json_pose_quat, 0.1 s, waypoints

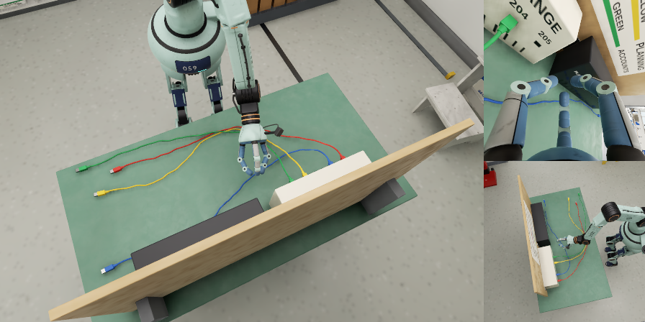R 625 122 129, 89 -7 -44, 14 -89 43, 25, tips 0 -21 147, 18 10 146, -17 10 146. Base. Camera 972 -43 1018, -40 13 -91, 22 97 4
{"arm": {"position": [0.625, 0.122, 0.129], "rotation": [0.152, 0.831, 0.178, 0.505], "gripper": 0.025, "thumb": [0.000, -0.021, 0.147], "index": [0.018, 0.010, 0.146], "middle": [-0.017, 0.010, 0.146]}, "base": [0.000, 0.000, 0.000]}

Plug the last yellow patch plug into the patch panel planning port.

{"arm": {"position": [0.638, 0.049, 0.126], "rotation": [0.150, 0.829, 0.182, 0.506], "gripper": 0.024, "thumb": [0.000, -0.020, 0.147], "middle": [-0.016, 0.010, 0.147]}}
